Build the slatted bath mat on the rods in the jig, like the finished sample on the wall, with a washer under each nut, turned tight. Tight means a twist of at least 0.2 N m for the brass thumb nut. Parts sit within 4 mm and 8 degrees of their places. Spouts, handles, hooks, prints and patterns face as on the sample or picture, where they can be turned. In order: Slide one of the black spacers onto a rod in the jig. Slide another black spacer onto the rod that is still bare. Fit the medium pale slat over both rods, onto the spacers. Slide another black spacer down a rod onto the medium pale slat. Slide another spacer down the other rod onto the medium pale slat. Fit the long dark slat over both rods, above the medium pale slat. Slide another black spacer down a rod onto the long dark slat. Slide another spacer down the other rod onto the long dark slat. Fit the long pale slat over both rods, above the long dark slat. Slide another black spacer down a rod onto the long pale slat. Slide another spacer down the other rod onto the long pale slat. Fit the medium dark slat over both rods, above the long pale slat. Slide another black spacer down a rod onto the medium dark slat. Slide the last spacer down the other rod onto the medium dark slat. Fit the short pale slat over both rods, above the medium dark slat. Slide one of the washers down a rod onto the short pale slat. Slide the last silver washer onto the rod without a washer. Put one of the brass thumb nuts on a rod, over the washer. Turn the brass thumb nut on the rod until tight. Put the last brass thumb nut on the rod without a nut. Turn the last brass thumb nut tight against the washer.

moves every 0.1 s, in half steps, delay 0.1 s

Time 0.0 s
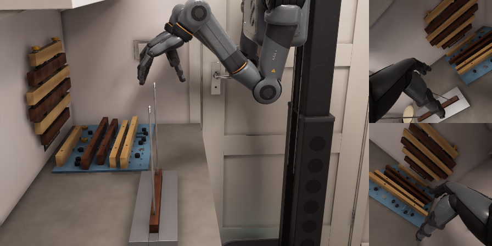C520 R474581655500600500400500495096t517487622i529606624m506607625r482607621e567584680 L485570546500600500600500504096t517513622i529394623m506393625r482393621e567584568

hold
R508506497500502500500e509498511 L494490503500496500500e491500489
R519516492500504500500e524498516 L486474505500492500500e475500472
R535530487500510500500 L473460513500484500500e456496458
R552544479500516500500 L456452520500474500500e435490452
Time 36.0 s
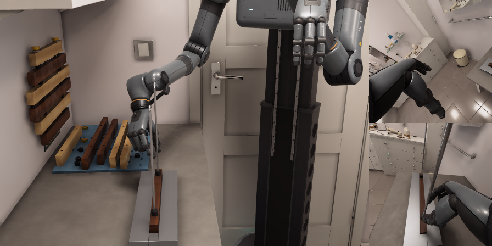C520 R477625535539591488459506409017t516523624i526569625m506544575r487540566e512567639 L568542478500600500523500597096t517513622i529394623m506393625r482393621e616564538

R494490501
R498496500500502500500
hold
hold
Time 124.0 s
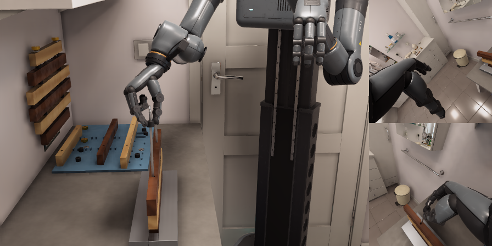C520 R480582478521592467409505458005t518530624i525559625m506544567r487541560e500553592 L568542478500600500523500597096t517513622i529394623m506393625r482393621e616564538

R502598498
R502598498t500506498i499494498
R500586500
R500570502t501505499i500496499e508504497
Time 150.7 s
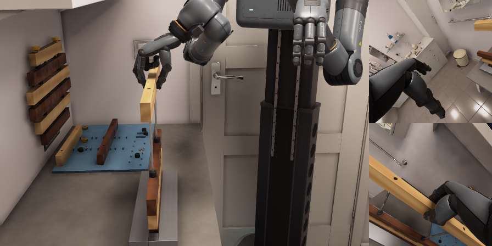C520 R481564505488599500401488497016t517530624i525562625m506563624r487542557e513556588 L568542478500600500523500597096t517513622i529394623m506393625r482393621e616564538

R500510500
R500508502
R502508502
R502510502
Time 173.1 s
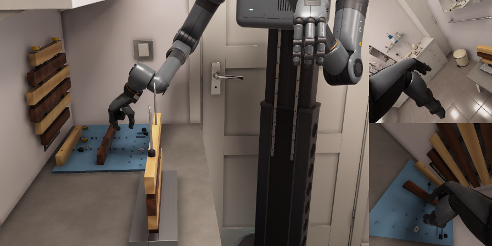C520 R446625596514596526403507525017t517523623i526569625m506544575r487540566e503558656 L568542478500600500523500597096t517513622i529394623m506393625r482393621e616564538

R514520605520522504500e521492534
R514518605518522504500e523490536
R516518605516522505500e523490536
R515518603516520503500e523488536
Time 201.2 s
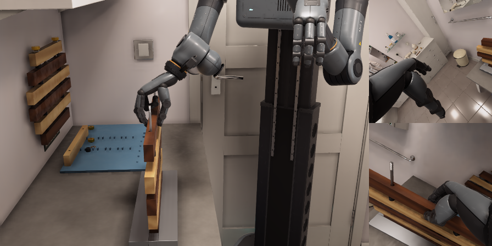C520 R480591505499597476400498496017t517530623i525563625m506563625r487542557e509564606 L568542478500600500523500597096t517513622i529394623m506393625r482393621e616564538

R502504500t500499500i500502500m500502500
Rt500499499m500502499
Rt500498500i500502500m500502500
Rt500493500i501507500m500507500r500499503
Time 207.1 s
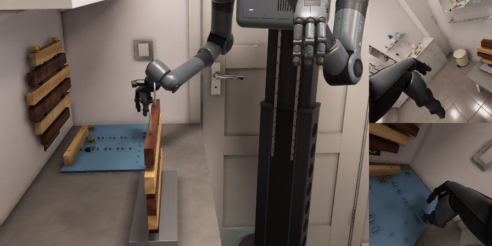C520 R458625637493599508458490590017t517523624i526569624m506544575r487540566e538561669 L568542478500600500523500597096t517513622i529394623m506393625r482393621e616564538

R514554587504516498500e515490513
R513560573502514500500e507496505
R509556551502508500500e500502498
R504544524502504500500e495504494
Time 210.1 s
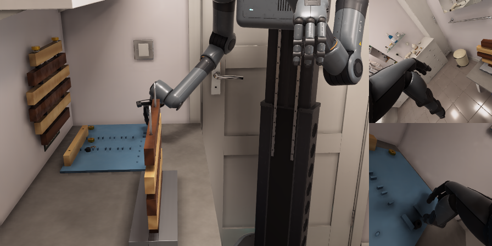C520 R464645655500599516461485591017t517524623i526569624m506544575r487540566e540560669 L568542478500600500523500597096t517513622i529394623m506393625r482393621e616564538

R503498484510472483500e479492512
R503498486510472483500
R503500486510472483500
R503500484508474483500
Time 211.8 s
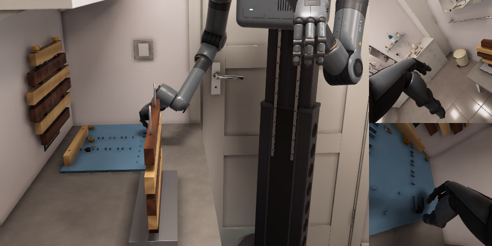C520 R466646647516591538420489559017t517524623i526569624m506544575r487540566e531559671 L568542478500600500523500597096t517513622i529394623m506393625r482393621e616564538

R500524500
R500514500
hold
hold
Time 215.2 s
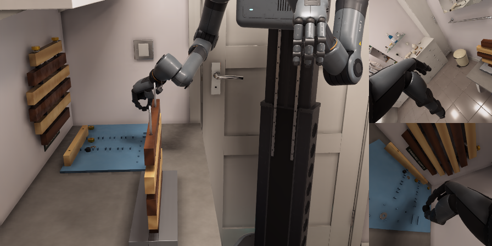C520 R462611615501591541404489527004t516533623i525562625m506544567r487541559e523558671 L568542478500600500523500597096t517513622i529394623m506393625r482393621e616564538

R492434414500466500500e455504474
R494436414500466500500e455504468
R496438414500464498500e453502466
R496440414500464498500
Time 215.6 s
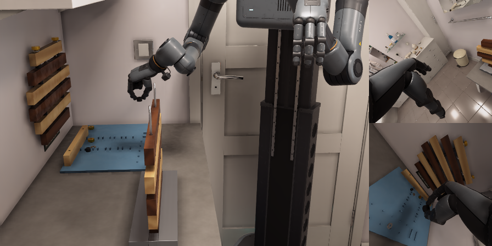C520 R461597596490591540401489501004t516533623i525562625m506544567r487541559e513559665 L568542478500600500523500597096t517513622i529394623m506393625r482393621e616564538

R496444414498464500500
R498448412498464500500
R500452408500464500500
R501454403500464500500e454496442
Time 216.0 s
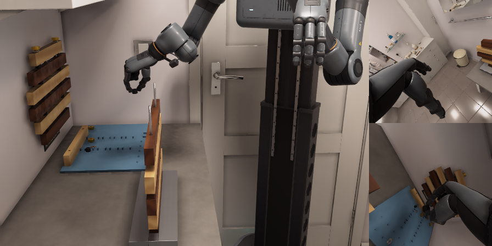C520 R460584577480591536404489474004t516533623i525562625m506544567r487541559e503559656 L568542478500600499523500597096t517513622i529394623m506393625r482393621e616564538

R503456401498464500500
R503460401498464500500
R505466399500464500500
R507468399500464500500
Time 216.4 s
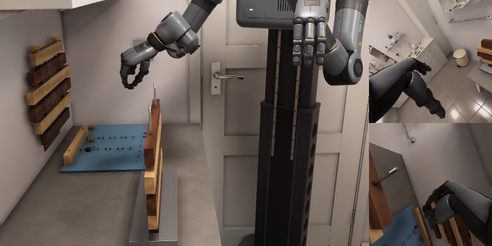C520 R460575555470591530415489448004t516533623i525562625m506544567r487541559e494558642 L568542478500600499523500597096t517513622i529394623m506393625r482393621e616564538

R509472399498464498500
R511474397498464498500
R513476398498462500500e476480440
R515478402498462500500
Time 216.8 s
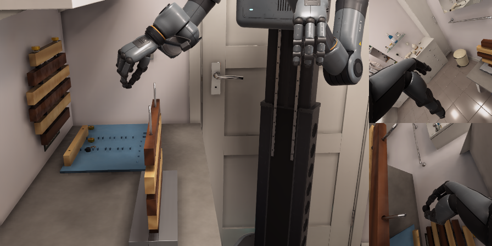C520 R462569531463591521433489427004t516533623i525562625m506544567r487541559e489556626 L568542478500600499523500597096t517513622i529394623m506393625r482393621e616564538

R519478404498466498500
R523478401498470498500
R529480401498472500500
R535482400498474500500
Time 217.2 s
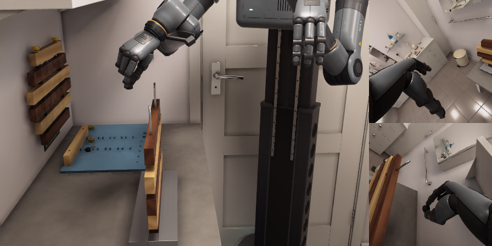C520 R466564509459591511453489413004t516533623i525562625m506544567r487541559e486551612 L568542478500600499523500597096t517513622i529394623m506393625r482393621e616564538

R543484404500474498500
R550486407500474498500
R552490411498476500500
R547496419498478500500
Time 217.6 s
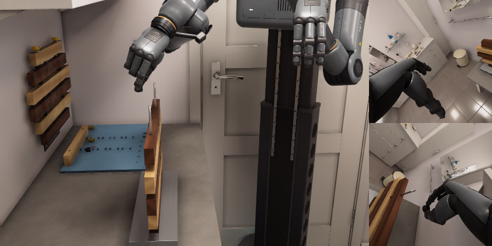C520 R475560488458591503471490405004t516533623i525562625m506544567r487541559e488546596 L568542478500600499523500597096t517513622i529394623m506393625r482393621e616564538

R533510447498486498500
R518522472498494498500
R507520489
hold
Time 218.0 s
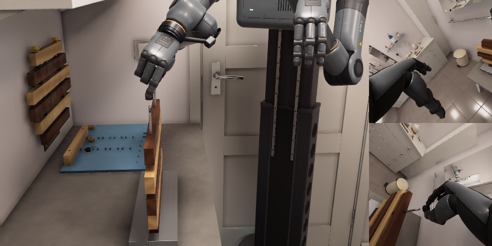C520 R482562477458591499479489403004t516533623i525562625m506544567r487541559e492543587 L568542478500600500523500597096t517513622i529394623m506393625r482393621e616564538

hold
hold
hold
R498508500
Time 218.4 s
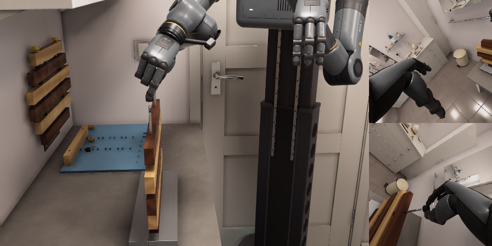C520 R482563477458591498479489403004t516533623i525562625m506544567r487541559e492544587 L568542478500600500523500597096t517513622i529394623m506393625r482393621e616564538

R498514500
R498514502
R498512502
R500512500
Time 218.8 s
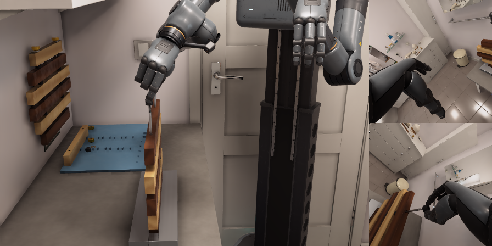C520 R481565477458591499479489403004t516533623i525562625m506544567r487541559e492544588 L568542478500600500523500597096t517513622i529394623m506393625r482393621e616564538

R500510500
R500506500
hold
hold
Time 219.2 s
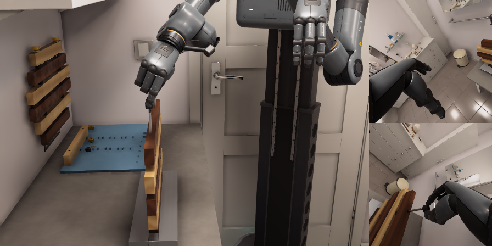C520 R481567477458591499479489403004t516533623i525562625m506544567r487541559e493545588 L568542478500600500523500597096t517513622i529394623m506393625r482393621e616564538

hold
R500514502500500496500e496500504
R500526502499500490500e497502506
R498526500500500478500
R494518501499500468500
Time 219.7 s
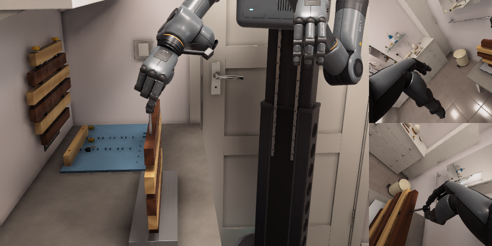C520 R481571477464593498478490403003t516533623i525562624m506544567r487541559e492545589 L568542478500600500523500597096t517513622i529394623m506393625r482393621e616564538

R494514501499500464500
R494512501499500464500
R494512501499500464500
R494514501499500462500
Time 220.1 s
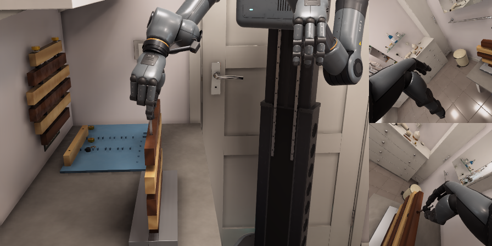C520 R481574477490599498476495403003t516533623i525562624m506544567r487541559e492546590 L568542478500600500523500597096t517513622i529394623m506393625r482393621e616564538

R494514501499500462500
R492514501499500464500
R492514501499500464500
R494516501499500464500
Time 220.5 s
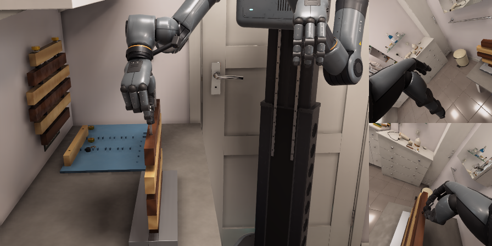C520 R480578477518598497476501403003t516533623i525562624m506544567r487541559e492545590 L568542478500600500523500597096t517513622i529394623m506393625r482393621e616564538

R496520500497500468500
R496524500498500474500t502504499i500496499
R498526500499500484500t501501500i500499500
R498524500t500499500i500501500
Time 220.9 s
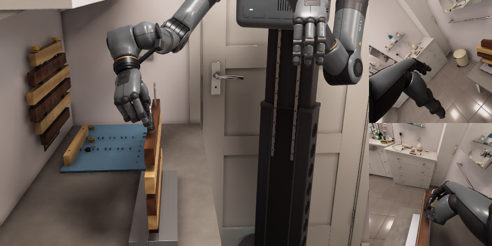C520 R480582477540592496477505403004t517533623i525562625m506544567r487541559e492545588 L568542478500600500523500597096t517513622i529394623m506393625r482393621e616564538

R500516502i500501500
Rt500498500i500502500
Rt500497500i500502500
Rt500493500i501505500m500500501r500500501
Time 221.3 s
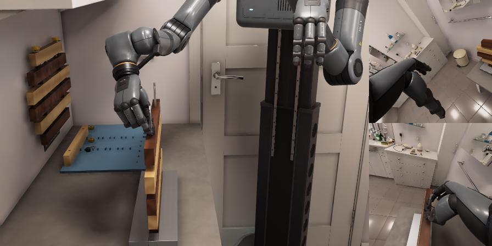C520 R480585477541591495477505403007t517531623i525564625m506544567r487541559e493545588 L568542478500600500523500597096t517513622i529394623m506393625r482393621e616564538

Rm500499504r500499504
Rt500495500m500500505r500499505
R498496500m500500505r500499505
R494482501m500500504
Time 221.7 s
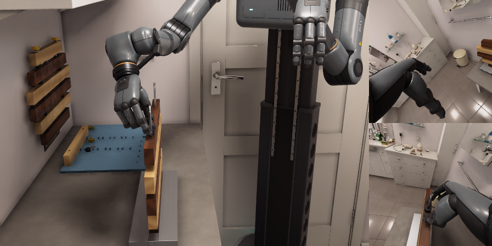C520 R480585477541591495477505403015t516525623i526569625m506544571r487540564e493545588 L568542478500600500523500597096t517513622i529394623m506393625r482393621e616564538

R486470505r500500502
R472482527502500504500
R461504552503500506500
R454528572501502508500
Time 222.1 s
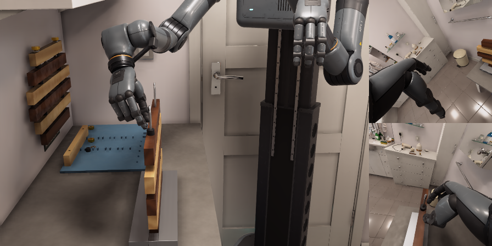C520 R476581481539592496477506403016t516524623i526569625m506544575r487540566e491544590 L568542478500600500523500597096t517513622i529394623m506393625r482393621e616564538

R455544582501502510500
R458552584501500510500
R457552582501500510500
R455550582501502512500
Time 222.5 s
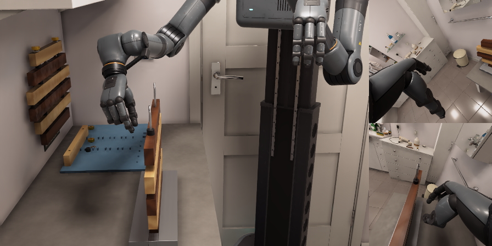C520 R465591499532595496475504403016t516524623i526569625m506544575r487540566e488551605 L568542478500600500523500597096t517513622i529394623m506393625r482393621e616564538

R453548583501502512500
R453546583501500512500
R451544583501500512500
R447540583501502514500
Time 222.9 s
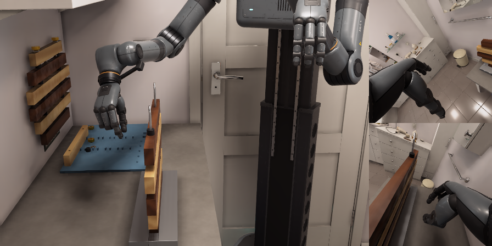C520 R455602517523597496474502403016t516524623i526569625m506544575r487540566e488555621 L568542478500600500523500597096t517513622i529394623m506393625r482393621e616564538

R445538583501502516500
R445536583501502514500
R445532583501502514500
R443532584501502516500
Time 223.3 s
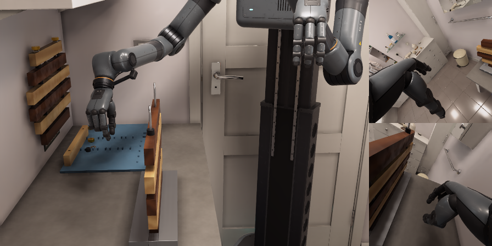C520 R442610536512599497473500404016t516524623i526569625m506544575r487540566e488555635 L568542478500600500523500597096t517513622i529394623m506393625r482393621e616564538

R444532586501502516500
R446532585501502514500
R448532587501502514500
R452532589501502514500
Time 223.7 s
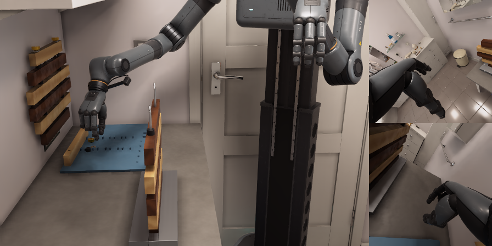C520 R430617554501600497472497404016t516524623i526569625m506544575r487540566e489553646 L568542478500600500523500597096t517513622i529394623m506393625r482393621e616564538

R454534589501500514500
R456534590501500514500
R458534592501502512500
R460534592501502512500
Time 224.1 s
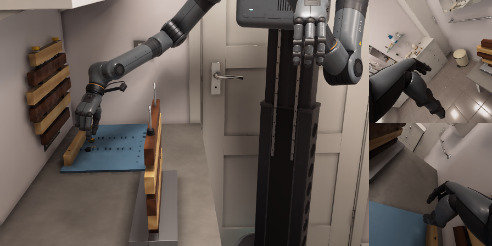C520 R419625574490599498471495404016t516524623i526569625m506544575r487540566e491551655 L568542478500600500523500597096t517513622i529394623m506393625r482393621e616564538

R462534594501502512500
R465536596501502510500
R468538593501502510500
R471546579501500508500
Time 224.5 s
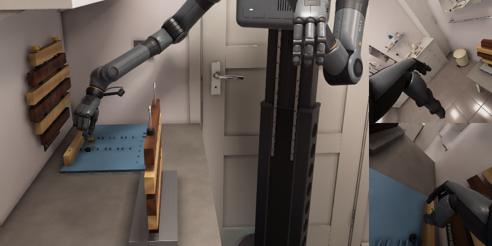C520 R410632595482598498470493405016t516524623i526569625m506544575r487540566e492548661 L568542478500600500523500597096t517513622i529394623m506393625r482393621e616564538

R478556562501500506500
R487548533
R495534512502500502500
R498518502
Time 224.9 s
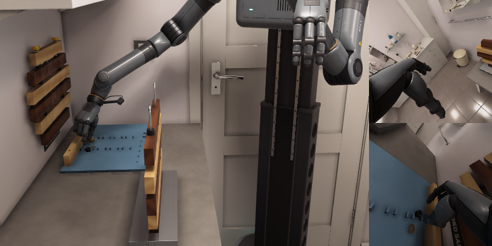C520 R406643607478598498470492405016t516524623i526569625m506544575r487540566e491550658 L568542478500600500523500597096t517513622i529394623m506393625r482393621e616564538

R502508500
hold
R500500502
hold
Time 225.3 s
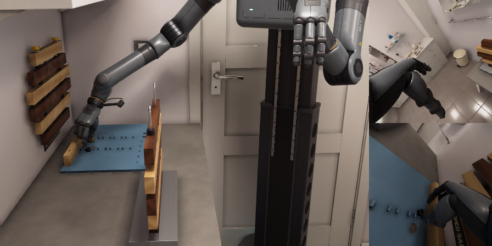C520 R406645607478597499470492405016t516524623i526569625m506544575r487540566e491551656 L568542478500600500523500597096t517513622i529394623m506393625r482393621e616564538

hold
R500512500
R500524502
R500528500
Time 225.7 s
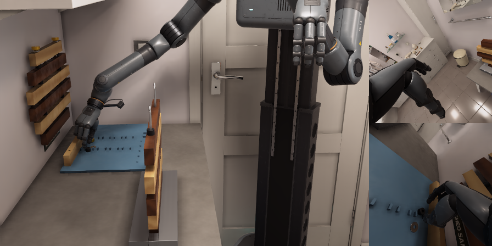C520 R406647607478598499470492405016t516524623i526569625m506544575r487540566e491551655 L568542478500600500523500597096t517513622i529394623m506393625r482393621e616564538

R498524500
R500514500
hold
hold
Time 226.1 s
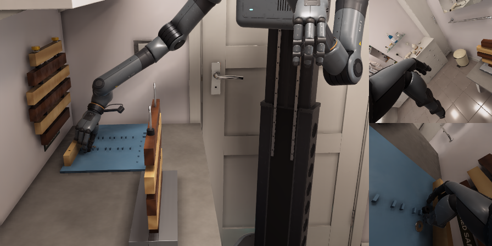C520 R405651607478597499470492405016t516524623i526569625m506544575r487540566e490553649 L568542478500600500523500597096t517513622i529394623m506393625r482393621e616564538

Rt501502500i500498500
R500500500t500504500i499496500
Rt500504500
Rt500504500i500496500
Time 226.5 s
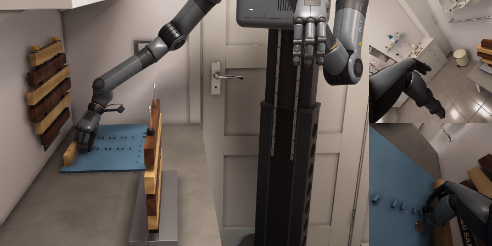C520 R405651607478597499470492405012t517526623i525566625m506544575r487540566e490553649 L568542478500600500523500597096t517513622i529394623m506393625r482393621e616564538

Rt500503500i499496500
Rt500503500i500496500
Rt500503500i500495500
Rt500499500i500499500
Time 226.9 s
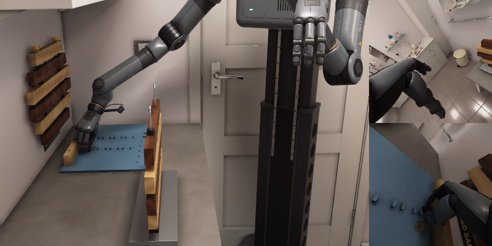C520 R405651607478597499470492405007t517530623i525562625m506544575r487540566e490553649 L568542478500600500523500597096t517513622i529394623m506393625r482393621e616564538

Rt501503499i500496499m500500499
Rt501505499i500496498m500500497r500500497
Rt501506499i500495499
Rm500500497r500500497
Ri500495499m500500497r500500497
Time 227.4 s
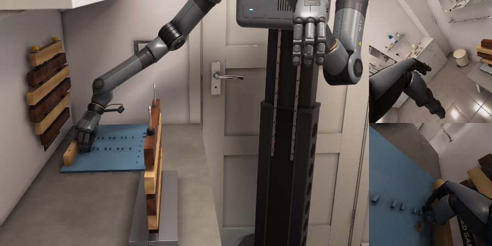C520 R405651607478597499470492405005t517530623i525561625m506544572r487540564e490553649 L568542478500600500523500597096t517513622i529394623m506393625r482393621e616564538

Rm500500497
Rm500500497r500501498
R500498500
R500484500
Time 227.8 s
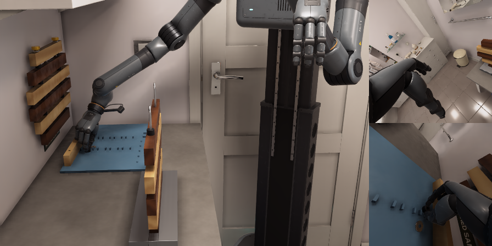C520 R405651607478597499470492405005t517531623i525561625m506544569r487540561e490553649 L568542478500600500523500597096t517513622i529394623m506393625r482393621e616564538

R502464500
R507442493
R520426482500502500500
R537426464500504500500
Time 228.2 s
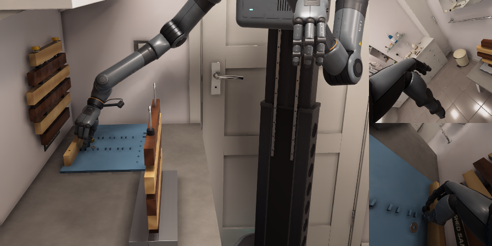C520 R406643607478598499470493405005t517531623i525561625m506544568r487541561e491550657 L568542478500600500523500597096t517513622i529394623m506393625r482393621e616564538

R554434449500506500500
R559436440500508500500
R559436438498510500500
R557436441498510500500
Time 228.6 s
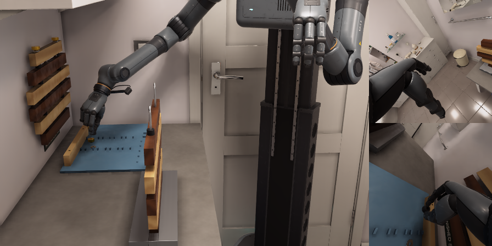C520 R417628597478598501466493406005t517531623i525561625m506544568r487541561e498547670 L568542478500600500523500597096t517513622i529394623m506393625r482393621e616564538

R557438443500508500500
R555438445500510500500
R555438445500512500500
R557438441500510500500
